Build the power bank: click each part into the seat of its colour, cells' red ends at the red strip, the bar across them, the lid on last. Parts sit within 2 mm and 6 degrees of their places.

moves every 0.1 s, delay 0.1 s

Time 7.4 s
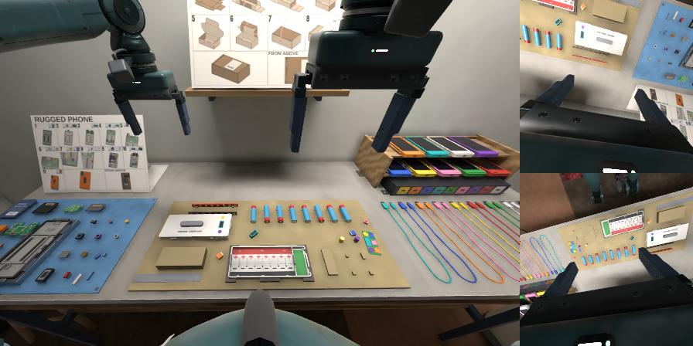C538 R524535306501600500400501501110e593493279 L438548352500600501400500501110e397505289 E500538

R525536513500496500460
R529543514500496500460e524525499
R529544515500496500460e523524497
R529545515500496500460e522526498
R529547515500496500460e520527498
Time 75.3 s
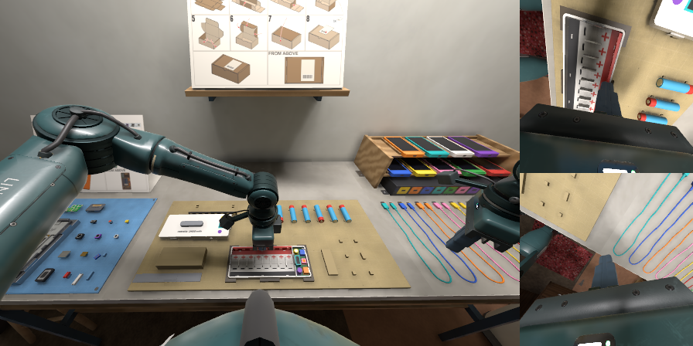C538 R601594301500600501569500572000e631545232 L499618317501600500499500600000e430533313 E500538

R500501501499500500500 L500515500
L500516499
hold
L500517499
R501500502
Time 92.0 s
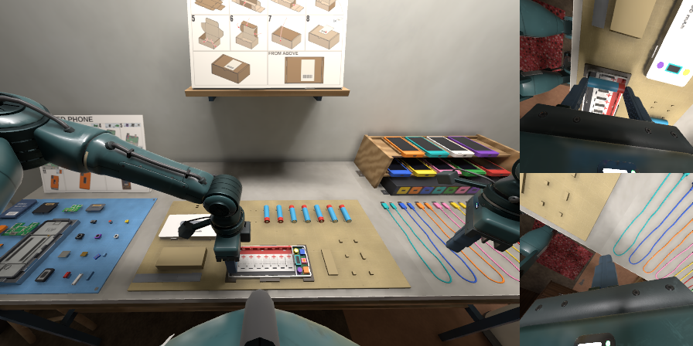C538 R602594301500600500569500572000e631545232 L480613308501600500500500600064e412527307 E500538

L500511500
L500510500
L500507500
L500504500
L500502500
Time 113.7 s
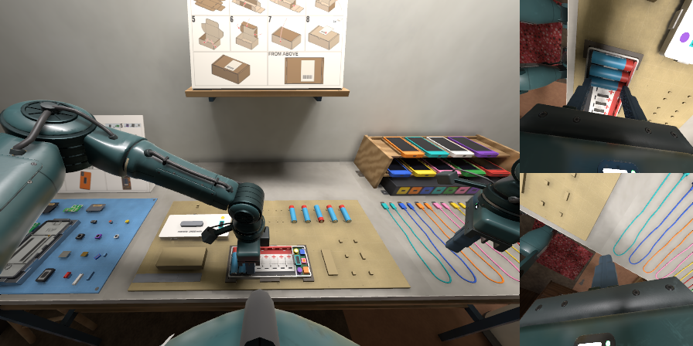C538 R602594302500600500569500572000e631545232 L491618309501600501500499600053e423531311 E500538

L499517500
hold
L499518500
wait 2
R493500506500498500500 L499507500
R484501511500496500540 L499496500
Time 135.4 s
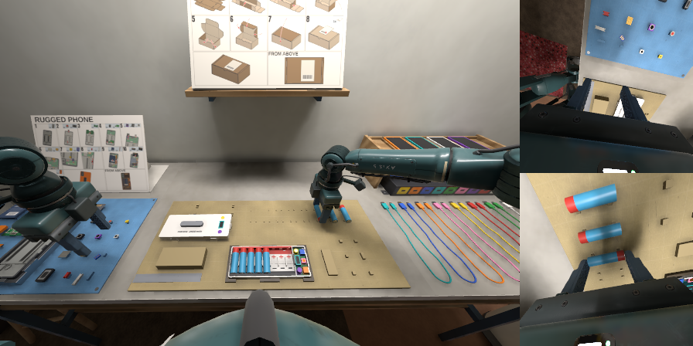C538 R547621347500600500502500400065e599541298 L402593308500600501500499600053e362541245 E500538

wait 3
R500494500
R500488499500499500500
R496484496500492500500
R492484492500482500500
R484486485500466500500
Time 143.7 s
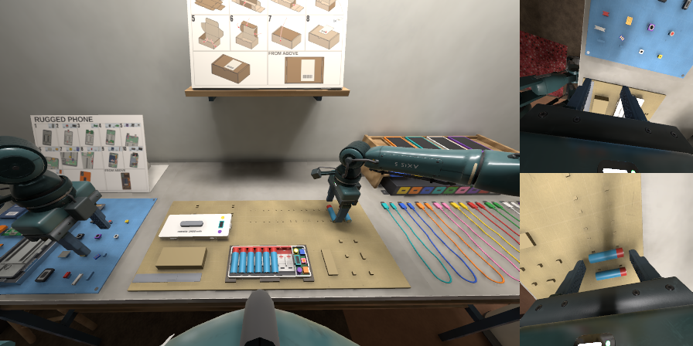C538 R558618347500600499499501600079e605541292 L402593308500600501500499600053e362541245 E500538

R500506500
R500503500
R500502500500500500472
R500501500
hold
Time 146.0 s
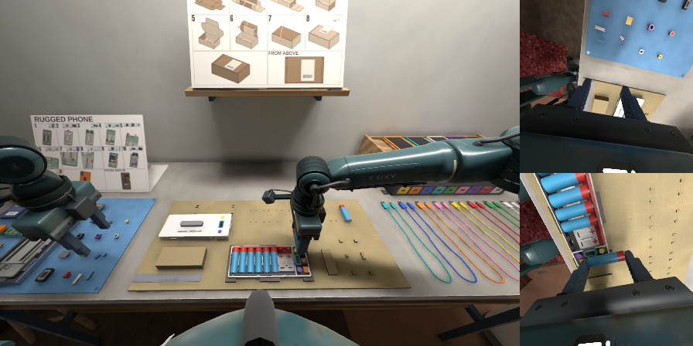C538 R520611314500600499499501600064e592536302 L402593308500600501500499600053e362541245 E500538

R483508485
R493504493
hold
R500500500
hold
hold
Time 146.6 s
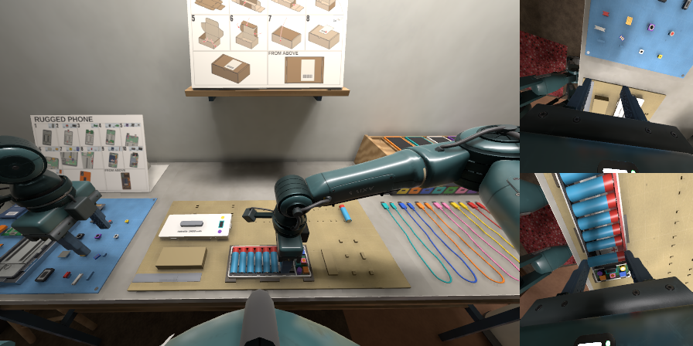C538 R511614306500600498499502600064e584538306 L402593308500600501500499600053e362541245 E500538

R500503501
R499506502
R499510501
R500512500501499500500
R501510500
R500505500
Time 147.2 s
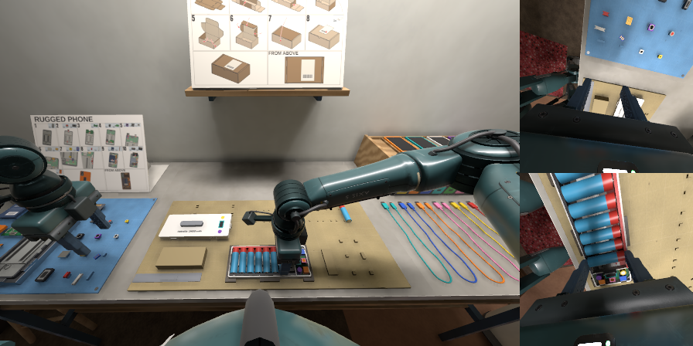C538 R511618306500600499499501600064e583540307 L402593308500600501500499600053e362541245 E500538

hold
R500501500500501500510
R500501500500501500507
hold
hold
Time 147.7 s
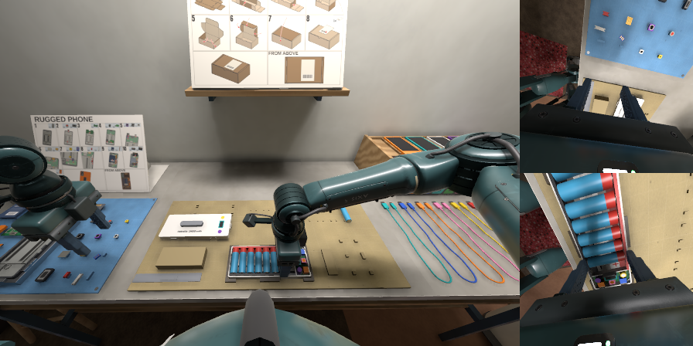C538 R511619307500600499499501600071e583541307 L402593308500600501500499600053e362541245 E500538

R500500499
R500497499
R500493500
R500493500
R500497499500500500482
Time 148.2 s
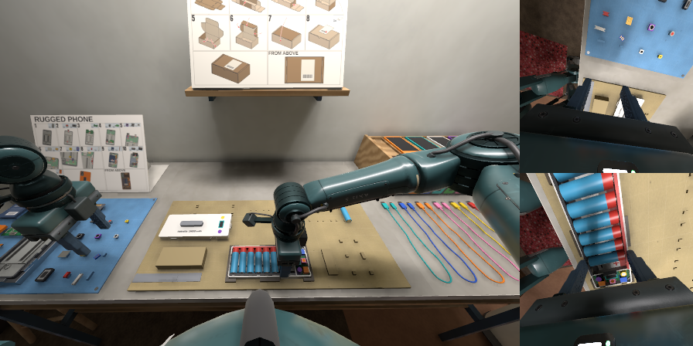C538 R511618306500600499499501600071e583540307 L402593308500600501500499600053e362541245 E500538

hold
R501500500
hold
hold
R500503500e497497501
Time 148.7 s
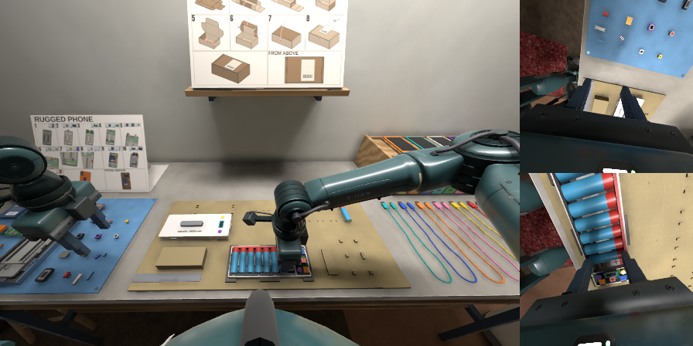C538 R511617306500600499499501600053e584540306 L402593308500600501500499600053e362541245 E500538

R500507500e497500501
R499511500
R500512500
R500515500
R500517500
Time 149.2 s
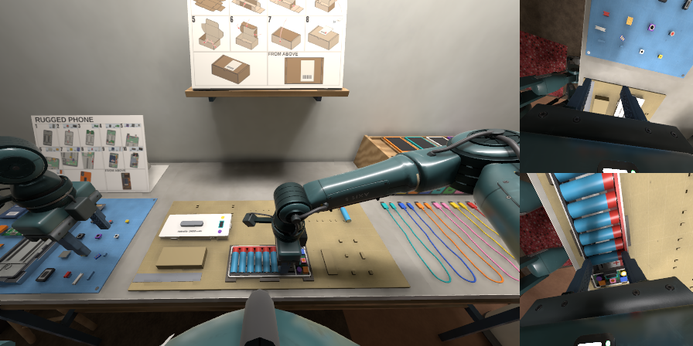C538 R511619307500600500499500600053e583540307 L402593309500600501500499600053e362541245 E500538

hold
R500518500
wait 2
R500507500
R502496501
R507482505
R516470511500500501526
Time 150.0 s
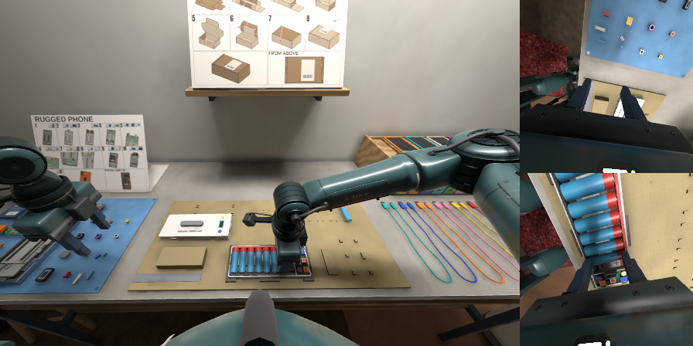C538 R512618306500600499499501600053e583539306 L402593308500600501500499600053e362541245 E500538

R531470522
R544476532
R551485536
R552492535e532497476
R552499535e525498479
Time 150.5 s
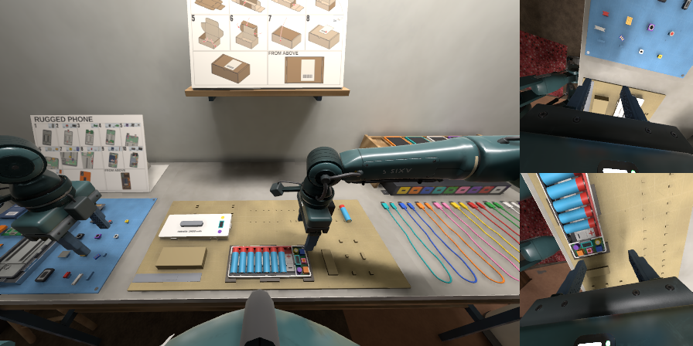C538 R529605319499600499499501600079e600534297 L402593308500600501500499600053e362541245 E500538

R551504536e519502483
R551510536e516508486
R551514535
R547517532
R540517528
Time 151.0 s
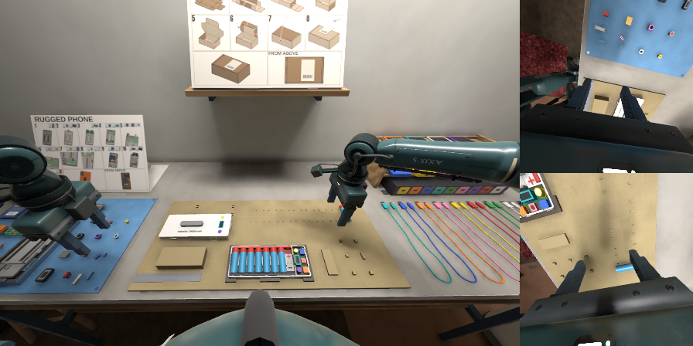C538 R556608338499600499499501600079e610536288 L402593308500600501500499600053e362541245 E500538

R527513520501500499500
R516508512
R507504506
hold
hold
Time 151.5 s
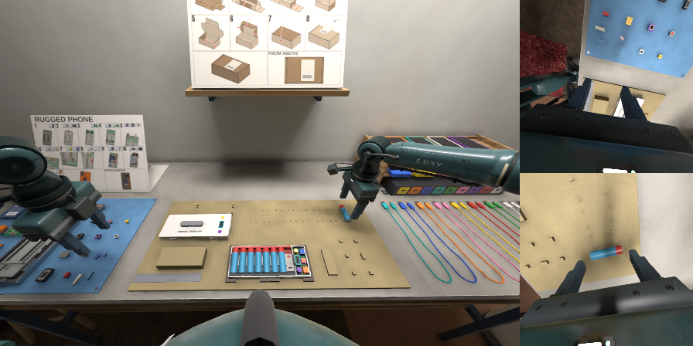C538 R569614347500600500499500600079e611540287 L402593308500600501500499600053e362541245 E500538

hold
hold
R500506499500499500500
R500511499
R500513499
R500511500
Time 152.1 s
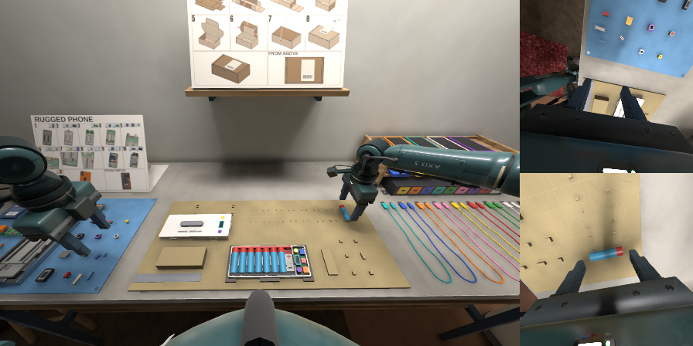C538 R569616347500600500498500600079e611541287 L402593308500600501500499600053e362541245 E500538

R500509500
R500506500
R500503500
R500501500500500500472
hold
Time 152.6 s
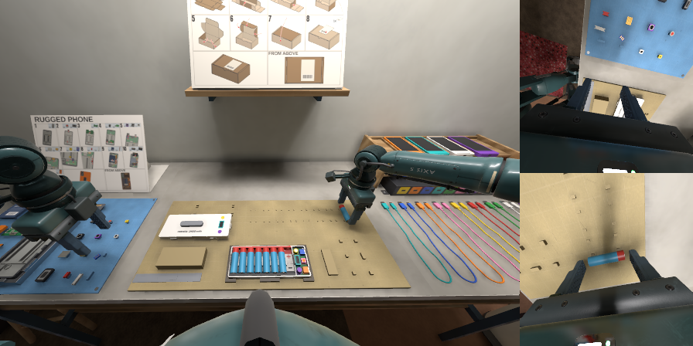C538 R569620347500600500498500600079e610542288 L402593308500600501500499600053e362541245 E500538

hold
hold
hold
hold
R500495500
R499488499
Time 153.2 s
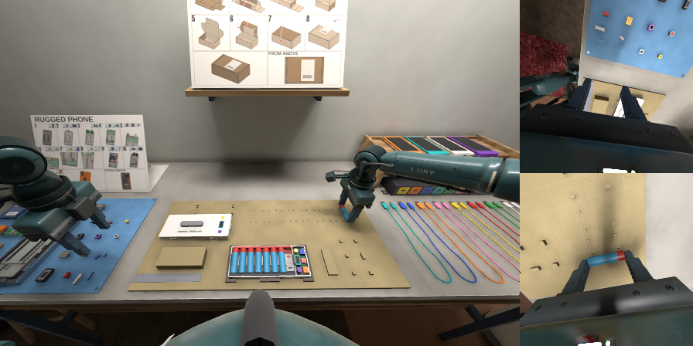C538 R569620347500600500498500600064e610542288 L402593308500600501500499600053e362541245 E500538

R493480495
R486476489
R472478479e500487499
R460484470e496488503
R453489465
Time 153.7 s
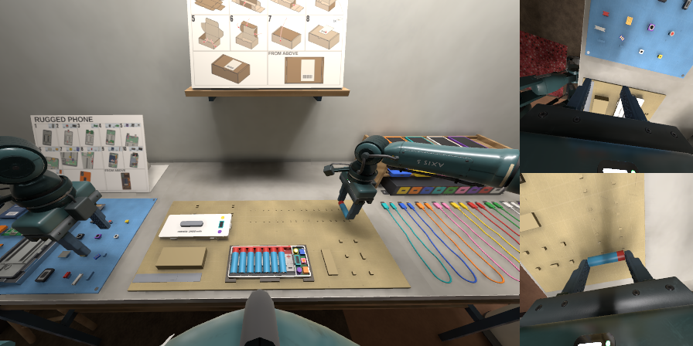C538 R563611342500600500498500600064e611538287 L402593308500600501500499600053e362541245 E500538

R453492464
R454496464
R453500464
R453505464e476498520
R454508465e472499522
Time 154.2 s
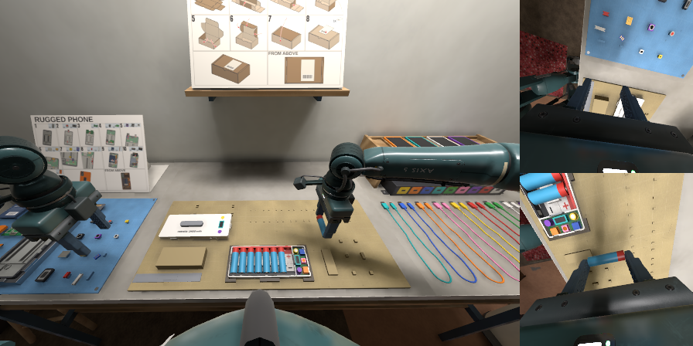C538 R538608323500600500498500600064e605535292 L402593308500600501500499600053e362541245 E500538

R458510468e471502521
R464510472
R475508481
R484504489
R493502495
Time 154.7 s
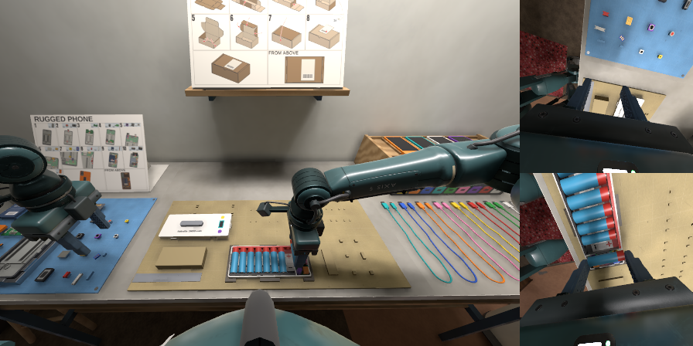C538 R519612308500600499498501600064e591536303 L402593308500600501500499600053e362541245 E500538

R498501498
hold
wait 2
R500502501
R499505501
R499509500
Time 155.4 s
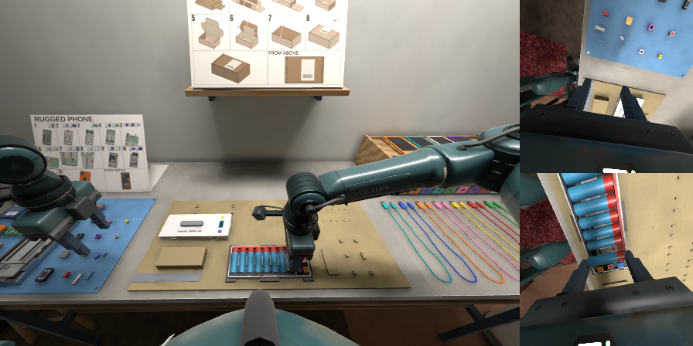C538 R517613306500600499498501600064e589537304 L402593308500600501500499600053e362541245 E500538

R500510500
R500511500
R500511500
R500508500
R500504500
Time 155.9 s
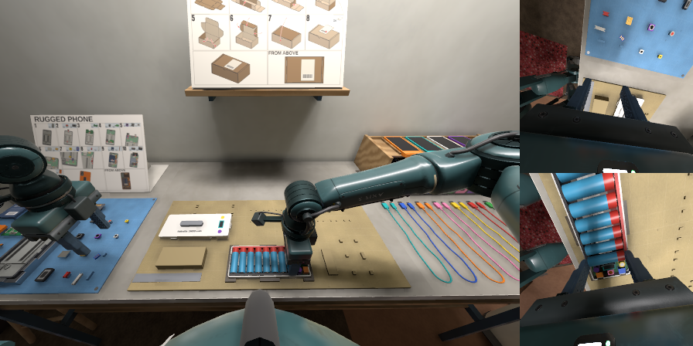C538 R516618306500600499498501600064e588540304 L402593308500600501500499600053e362541245 E500538

hold
R500501500500500500510
R500501500500500500507
hold
R500500500
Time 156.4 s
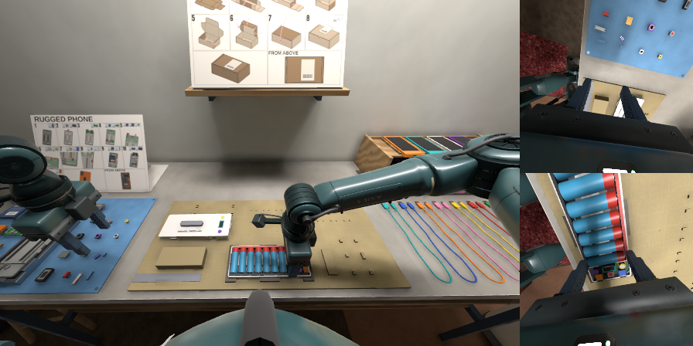C538 R516619306500600499498501600071e588540304 L402593308500600501500499600053e362541245 E500538

R500499500
R500496500
R500494500
R500495500
R500497500500500500482
hold
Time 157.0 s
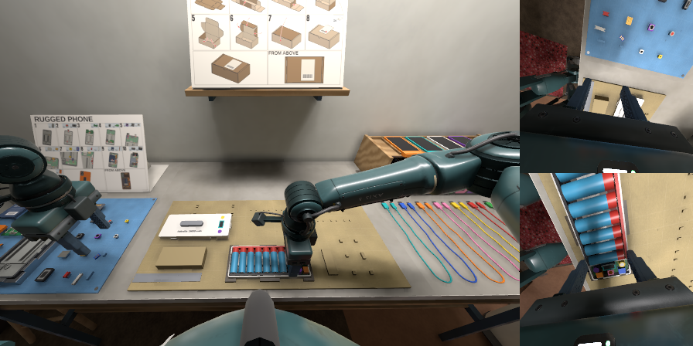C538 R516617306500600499498501600071e588539304 L402593308500600501500499600053e362541245 E500538

hold
hold
hold
R500504500
R500507500
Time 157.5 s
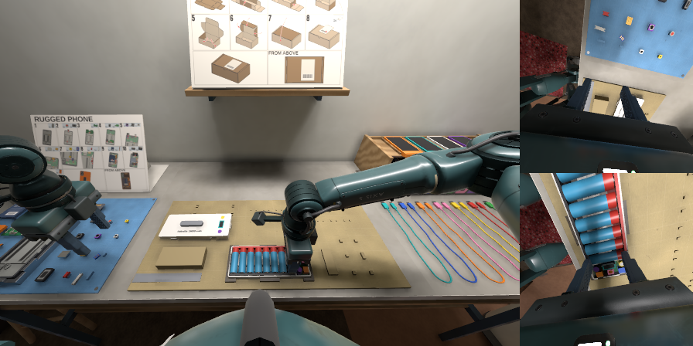C538 R516617306500600499498501600053e588539304 L402593308500600501500499600053e362541245 E500538

R500510500
R500512500
R501515500
R501517500
R501518500
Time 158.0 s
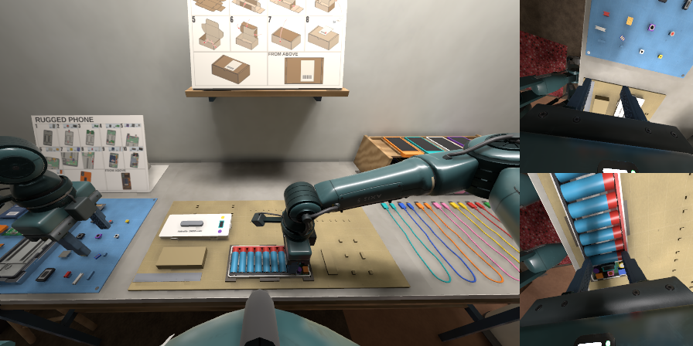C538 R516619307500600499498501600053e588540305 L402593309500600501500499600053e362541246 E500538

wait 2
R501507500 L507504499500500500481
R501496500 L515510496
R501484500e503488498 L528521490
R502473499500500501500e504482496 L539531485500499500500
R508463500 L541537483
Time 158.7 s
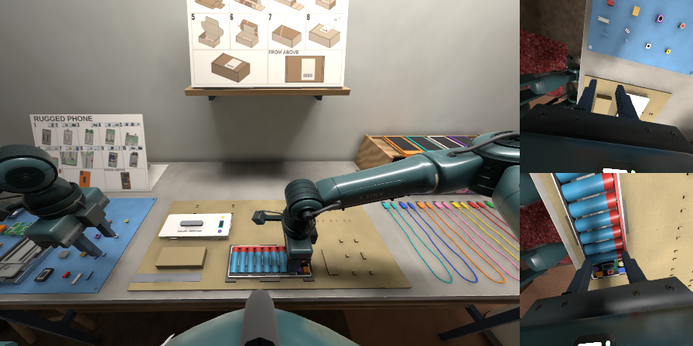C538 R517615306500600499498501600053e589538304 L409597306500600501499499600034e362541246 E500538

R519457501 L537538486499499500500
R539452501 L527529490
R556452501 L516519493
R563467500 L507508497501500499500
R564484500500500499500e547504447 L502503499
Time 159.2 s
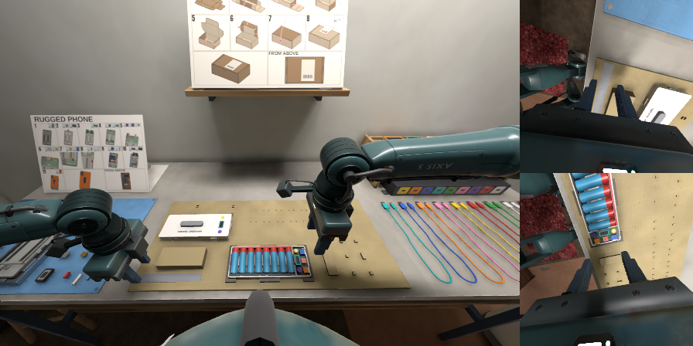C538 R532593307499600499499501600053e605528291 L425614300500600500498500600034e365539259 E500538

R564494501e541510446
R564498501e534515446
R565502501e528519447
R565505501e522519448 L500500500
R565507501
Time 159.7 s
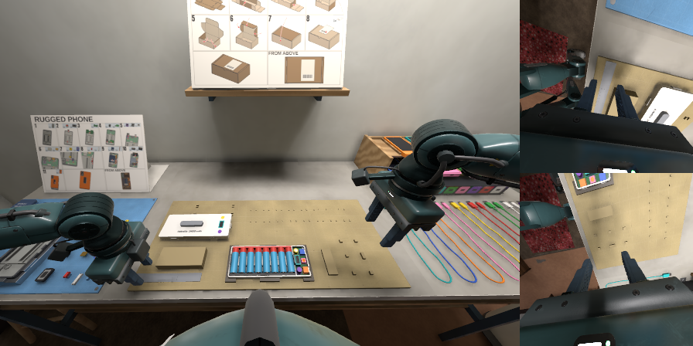C538 R565589307499600500498500600053e626534262 L426615299501600501498499600034e365539259 E500538

R564509501
R559510500
R550510500
R536508501
R522505501
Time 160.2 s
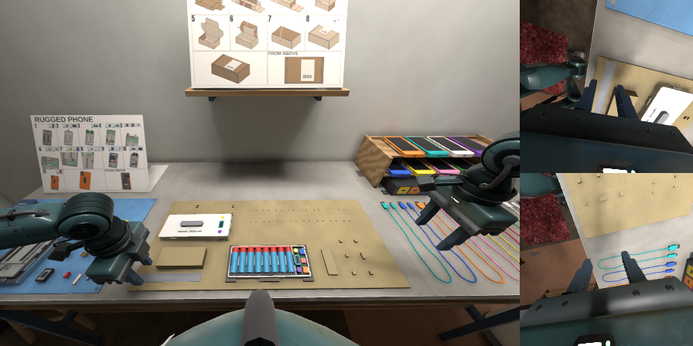C538 R595593308499600500498500600053e631542241 L426615299501600501498499600034e365539259 E500538

R510502500
R503501500
hold
hold
L500503500
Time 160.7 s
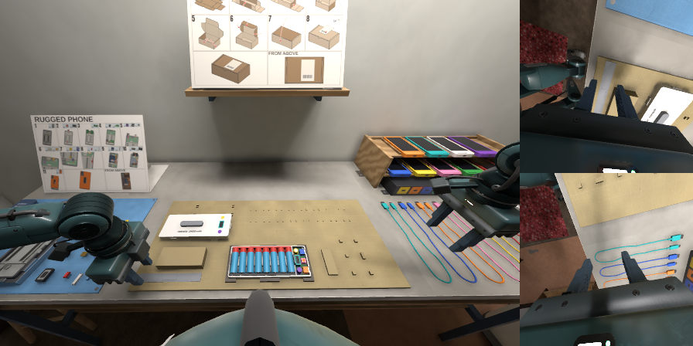C538 R602594308499600500498500600053e631543238 L426615299501600501498499600034e365539259 E500538

L500507500500501500500
L499510500
L500512500
L500513500e500507503
L500512500e501509503
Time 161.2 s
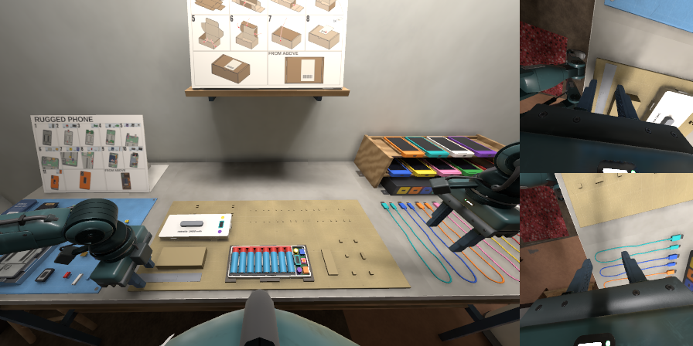C538 R601594308500600500498500600053e631543238 L426619299501600501499499600034e365540261 E500538

L499509500
L500506501
L500503500
L500501500500500500474
hold
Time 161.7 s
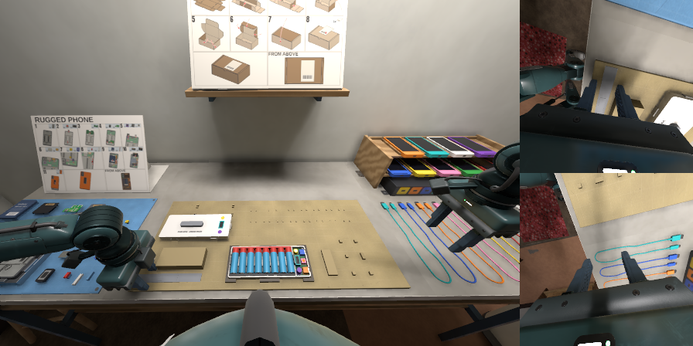C538 R601594308500600500498500600053e631543238 L425623300501600501499499600034e365543261 E500538

hold
hold
hold
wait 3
L500495500
L500488500
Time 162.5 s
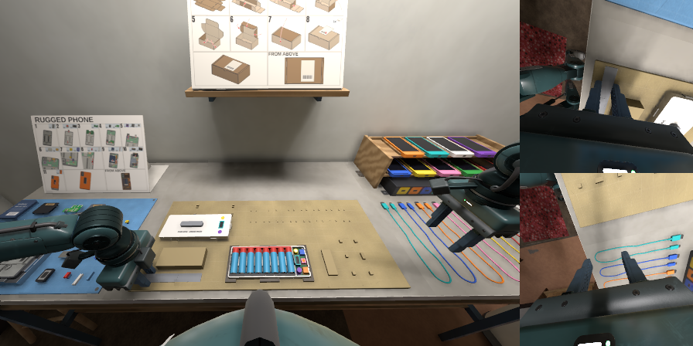C538 R601594308500600500498500600053e631543238 L425623300501600501499499600019e365543261 E500538

L500482500
L502479500
L509483501
L520490503
L540490507
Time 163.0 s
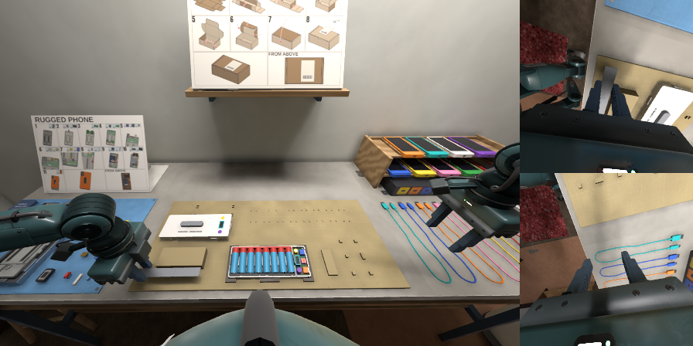C538 R601594308500600500498500600053e631543238 L427615300501600501499499600019e365541260 E500538

L557488510e534485564
L566490511e546483570
L567495511
L567501510
L565507509
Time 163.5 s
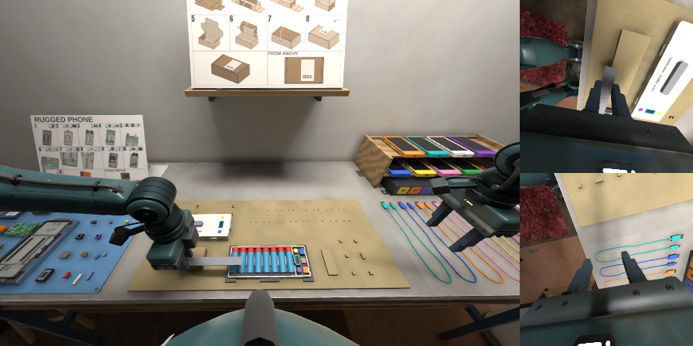C538 R601594308500600500498500600053e631543238 L455610304500600501499499600019e384535291 E500538

L560510509e557506537
L552511508e550507527
L537510506e538506517
L522507504e523504509
L509503502500501500500e508504503
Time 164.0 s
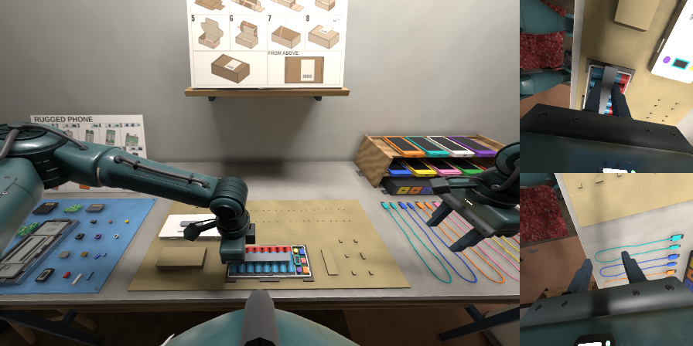C538 R601594308500600500498500600053e631543238 L484614308500600501499499600019e412538309 E500538

Re500502500 L503501501e502503501
hold
hold
hold
hold
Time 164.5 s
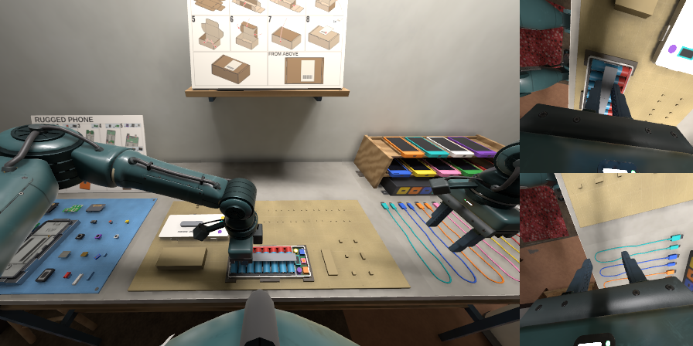C538 R601594308500600500498500600053e631543238 L487615309501600501500499600019e415539310 E500538

hold
L498502500
L498505500500499499500
L499505500
L499503500500500500500
L500502500
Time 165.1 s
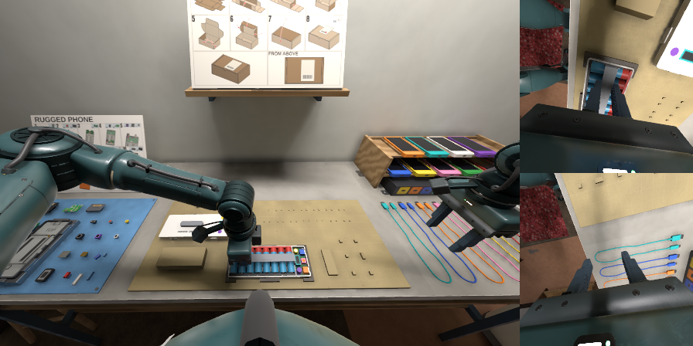C538 R601594308500600500498500600053e631543238 L487617309501600500499500600019e414539310 E500538

L500503500
L500503500500499500500
L500502499500498500500
L500502500500500500500
L500502501499502500500
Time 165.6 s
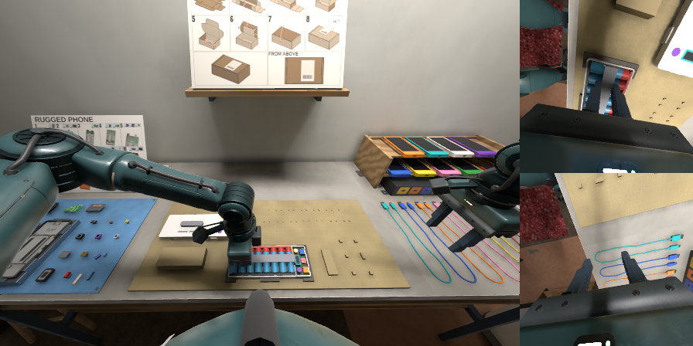C538 R601594308500600500498500600053e631543238 L487617309501600501499499600019e415540310 E500538

hold
L499501500500499501510
L499501500500499501508
L500501500
hold
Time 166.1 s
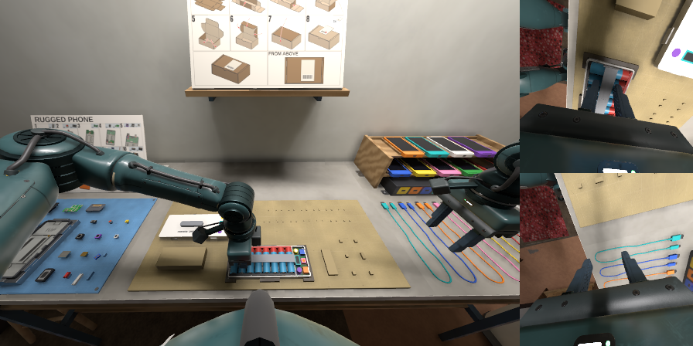C538 R601594308500600500498500600053e631543238 L486618309501600500499500600028e415540310 E500538

hold
L500497499
L504494499
L523494501
L541497501500500500482
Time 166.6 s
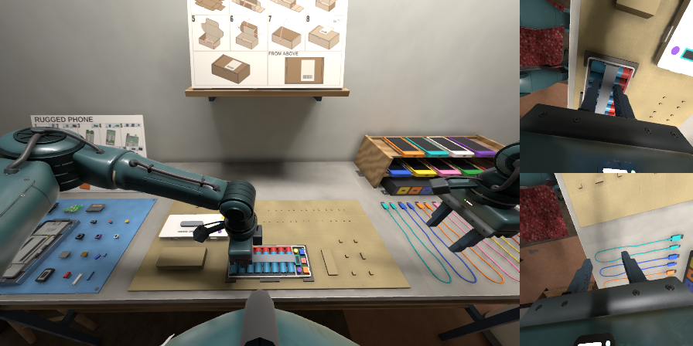C538 R601594308500600500498500600053e631543238 L488616309501600500499500600027e415540310 E500538

L533499499
L513499500
hold
L499501500
L500504500
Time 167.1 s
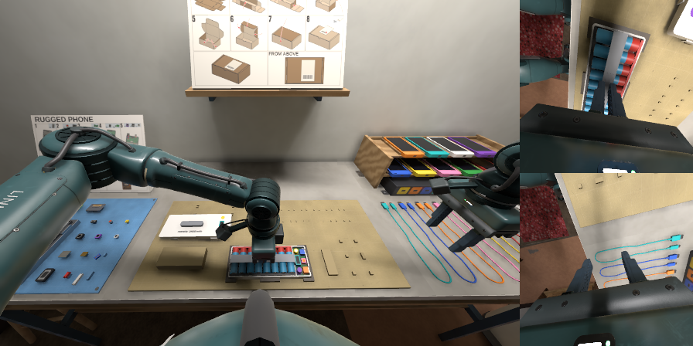C538 R601594308500600500498500600053e631543238 L499616309501600500499500600008e426541313 E500538

L500508500e502500500
Re500501500 L499511500
L500513500
L500515500
L500517500
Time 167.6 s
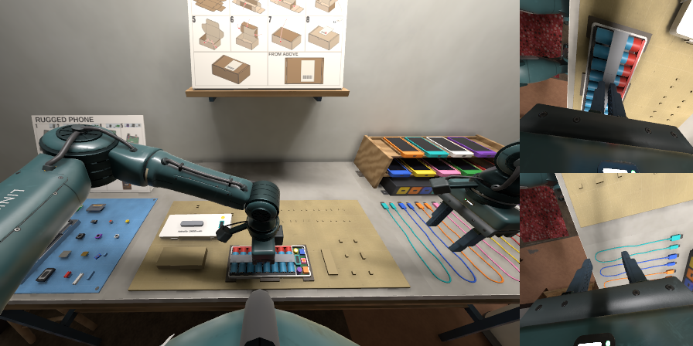C538 R601594308500600500498500600053e631543239 L499617309501600501499499600008e427540313 E500538

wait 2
L500511500
L500505500
L500501500
L500497500
hold
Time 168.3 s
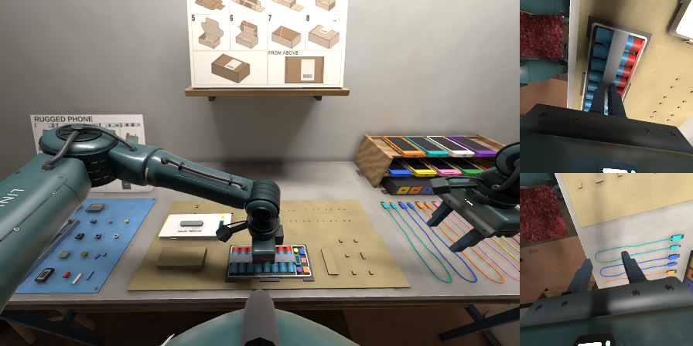C538 R601594308500600500498500600053e631543238 L499616309501600500499500600008e427540313 E500538

L500499500
L500505500
L500511500
L500514500
L499518500
